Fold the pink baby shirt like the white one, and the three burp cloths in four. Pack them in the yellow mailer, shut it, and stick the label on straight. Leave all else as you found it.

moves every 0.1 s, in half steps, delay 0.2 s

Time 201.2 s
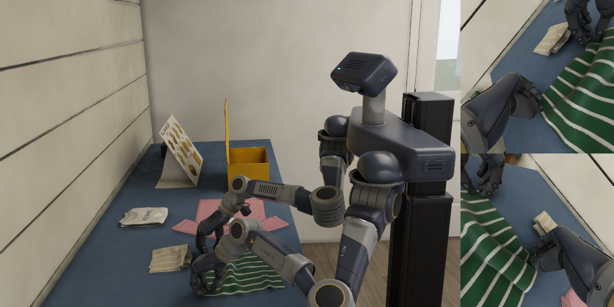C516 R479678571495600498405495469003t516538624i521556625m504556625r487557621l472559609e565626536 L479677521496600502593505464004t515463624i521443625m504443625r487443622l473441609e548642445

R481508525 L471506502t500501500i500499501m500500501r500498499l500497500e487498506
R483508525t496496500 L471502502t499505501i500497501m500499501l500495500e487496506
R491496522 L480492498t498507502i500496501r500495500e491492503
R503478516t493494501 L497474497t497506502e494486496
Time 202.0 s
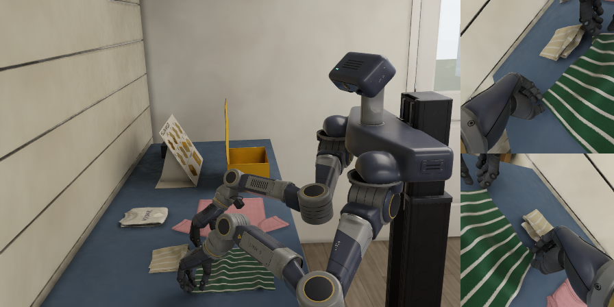C516 R476673576495600499405495468022t512527625i521563625m504564625r487564621l472566609e559624538 L473673521496600502593505464020t514472625i521436625m504436625r487436621l472434609e543638446

R518488498m500514500r500514500 L519488506m500483500l501486500
R520488497499500498500m500508500l501508499 L518488504r500492500l501492499
R520486497l501503500 L520486504499500498500
R521486499 L522486503r500497499
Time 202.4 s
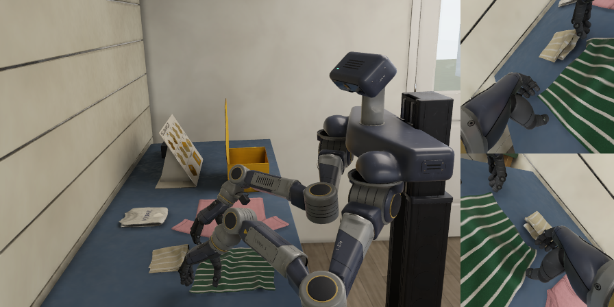C516 R480670575496600499405495469061t515508625i521585625m504584625r487584622l472586609e562623536 L477670521495600502593505464060t515491624i521415625m504416626r487417622l472413610e544637445

R520486497501500497500 L520486504
R520486497 L518486504497500499500
R520488497l500501500e513488494 L521486505
R521488499e513488494 L521486505
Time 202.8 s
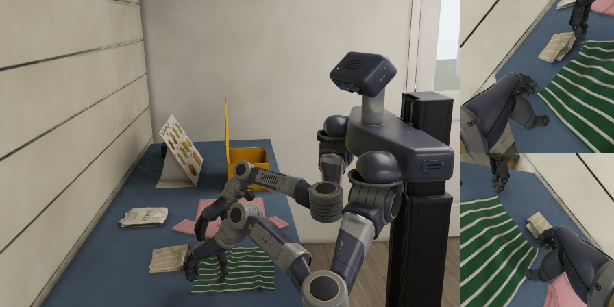C516 R484667575497600499405497468062t515508625i521585625m504585625r487586622l473588610e564622535 L480667521496600502593504464062t515492624i521415625m504414625r487414621l473412609e545637445

R522486497l499501499e513490495 L520486504
R520486497l499501499 L520488504499500498500
R520486497 L520488504e499488496
R521488499499500498500l500502499 L518486504
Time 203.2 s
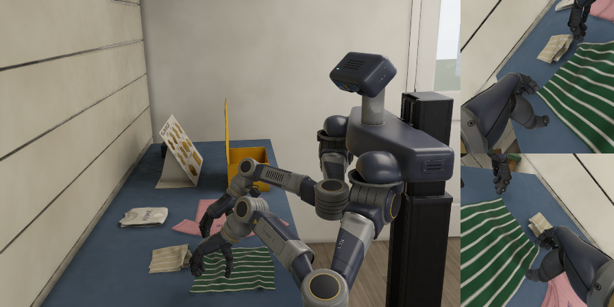C516 R488664574497600499405497469062t515508625i521585625m504585625r487586622l473587610e569620533 L485664522497600501593503464062t515492624i521415625m504414625r487414621l473412609e545635444

R520488497501500497500 L521486505
R520488497l500502499 L521486505499500498500
R516490499l499503499 L516490503
R509494501
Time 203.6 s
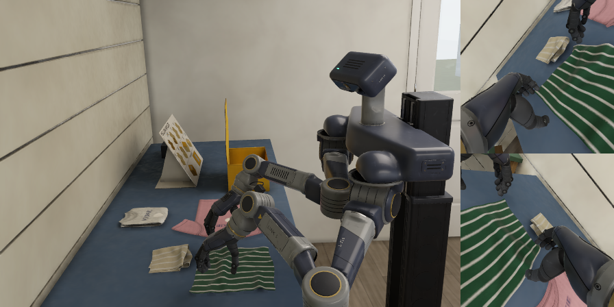C516 R493662573498600500405498469062t515508625i521585625m504585625r487586622l473585610e572618532 L489661522498600500593502464062t515492624i521415625m504414625r487414621l473412609e544633443

L503498501
hold
hold
hold
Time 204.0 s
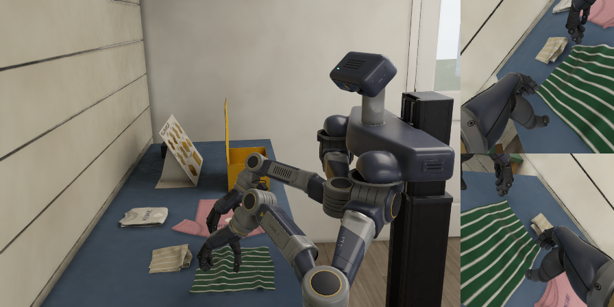C516 R493661573498600500405498469062t515508625i521585625m504585625r487586622l473585610e573618532 L490661522498600500593502464062t515492624i521415625m504414625r487414621l473412609e544633443

R506516504t500496500i500505500m500505500r500505500l499507498 L508516510t500503500i500496500m500497500r500496500l500499500
R511532509 L515532518t500505500i500495500m500495500r500495500l500497499
R515540512t500496500l499507498 L520540521l500497499
R513538513l500503499e503516503 L520540521l500497499
R512538511 L517538519l500499500
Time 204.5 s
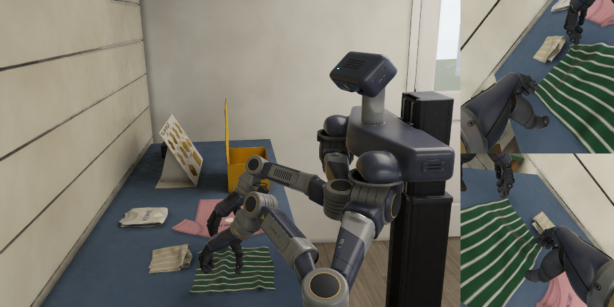C516 R495666574498600500405498469070t515505625i521590625m504590625r487590622l472591609e574622533 L492666525498600500593502464069t515495624i521411625m504411626r487410621l473410609e545637445

R511538509 L517536518l500499500e506518504
R509536508 L512534511e507514502
R506530504 L506528504
R503522501 L501518502
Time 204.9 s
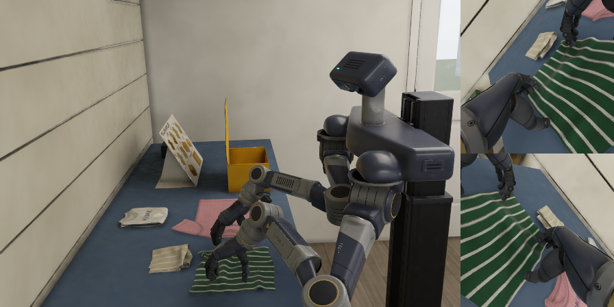C516 R497674576498600500405498469072t515503625i521590625m504590625r487590622l472592608e575626533 L495674528498600500593502464072t515497624i521410625m504410625r487409621l472408608e546641446

R500512500 L501510502
L501504502
Rt501503500i500498500m500498500r500498500l500498501 Lt500498501r500503500l500503501
R501506502t501505500i500497500r500494500l500494501 L499504503t500492501i500503500m500502500r500506500l500506501
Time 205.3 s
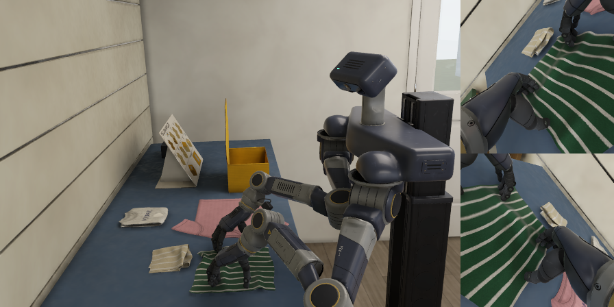C516 R497678576498600500405498469073t514502624i521590625m504590625r487590622l472592608e576627534 L495678528498600500593502464072t515497624i521410625m504410625r487409621l472408608e547643446

R498506501t501510500i500495500m500497500 L497504503t500487500i500505500m500503500
R496506499t501515500i500493500m500496500r500495500l500496500 L497504503t501484500i500507501m501504500
R494506500t501516500i500493500m500495500r500497500l500498500 L495504504501500502500t501486499i500506500r500502500l500501500
R494506500t501515500i500493500m500495500r500496500l500496500 L494504502t501488499i500507500m500505500r500504500l500504500
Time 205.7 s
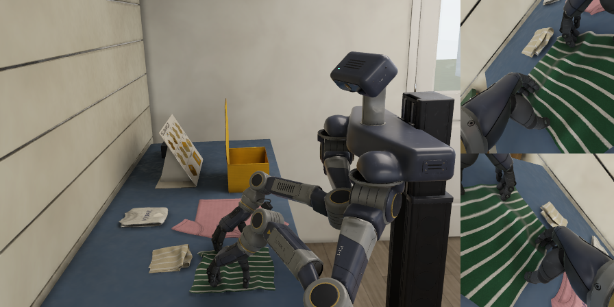C516 R497678576499600500405499469067t515505624i521586625m504588625r487585622l473586609e575627534 L495678529499600500593501464064t514491624i521414625m504412625r487415621l473414609e547642446

R496506499t501513499i500494500m500494500r500494500l500494500 L495504504t501489499i500506499m500506499r500506500l500505500
R496506499t501512499i500494500m500494500r500493500l500493500 L495504504t501491499i500506499m500507499r500507500l500506500
R496506499t501510499i500494500m500494500r500493500l500494500 Li500505500m500506500r500507500l500506500
R496506499499500503500t501506500m500494500r500494500l500494500 L497502503t500498500m500504500r500506500l500506500
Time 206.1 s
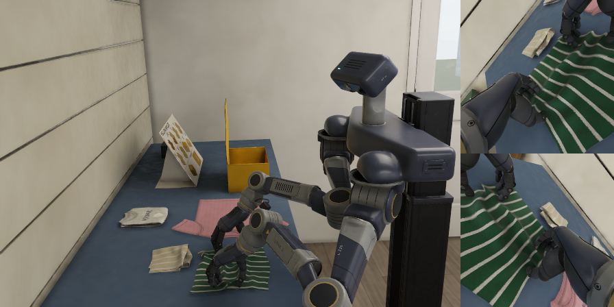C516 R496678575499600500405499469046t515518624i521578625m504581625r487579622l473581609e574627534 L494678529498600501593502464043t515478623i521422625m504418625r487420621l473418609e546643447

R496506499t500502500i500497500r500495500l500495500 L497502503t500501500m500503500r500504500
R496506501t500499501i500499500m500498500r500498500l500498500 L497502503t500503501r500501500l500501500
R496506501t500497501i500501500r500501500l500502500 L497502503t500506501m500503500r500499500l500498500
R496506499499500503500t500496501i500502500r500503500l500504500 L495502504501500502500t500506501i500499500l500498500
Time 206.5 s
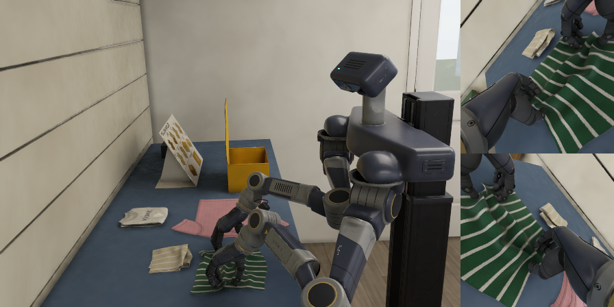C516 R495678575498600500405498469035t515524623i521572625m504575625r487572622l473574609e574628534 L493678530498600501593502464036t515475623i521426625m504423625r487427621l472425609e546643447

R496506499t500498500i500499500r500499500l499500500 L494504502t500503501i500502500m500503501r500501500l500501500
R496508501t500505500i500496500m500499500r500495500l500494500 L496504501t500498500m500499500r500505500l500505500
R496508501t501510499i500494499m500498500l500494500 L497504503t500492499i500505499m500499500
R496508501t500501500i500499500m500500501l500497500 L495504504t501486498i500507499m500502499l500504500
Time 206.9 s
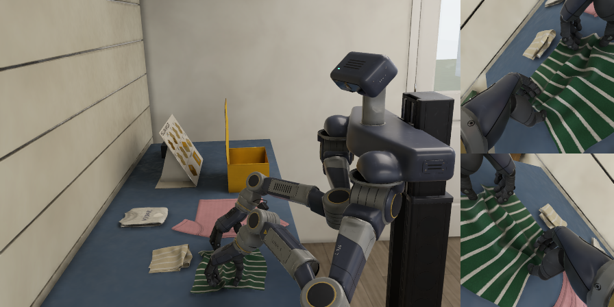C516 R494678574498600499405497469039t515519624i521573625m504574625r487573622l472575609e574628534 L492678530497600501593503464038t515480624i521427625m504426625r487426621l472424609e545643448

R496506499t501504500i500498500m500498500r500497500l500497500 L495504504
R496506499499498503500t501507499i500496499m500497499 L497502503t501492499m500503500r500502500l500502500
R496506499t501512498i500494499m500496499 L497502503501500502500t500495499i500504499m500503500r500503500l500503500
R496506499499500503500t501511498i500494499m500496499r500498500l500498500 L497502503t500496499m500503500r500504500l500504500
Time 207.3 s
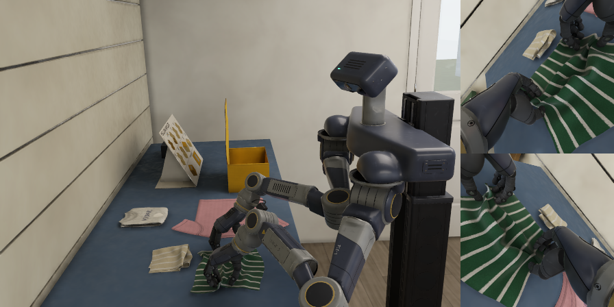C516 R493678574498600499405498469033t515523624i521570625m504573626r487568622l472570609e573628534 L491678530497600501593503464023t516469622i521433624m504427624r487431621l472429609e545643448

Rt501507499m500497500r500498500l500498500 L497500503i500503500m500503500
R498504501t500504500i500496500m500497500r500497500l500497500 L497500503501500502500t500497500r500502500l500502500
R497504499499500503500t500503500m500497500r500497500l500497500 L497500503i500502500m500502500r500502500l500502500
R496504499t500503500i500497500m500497500r500497500l500497500e497496499 L497500503t500497500i500503500m500502500r500503500l500503500
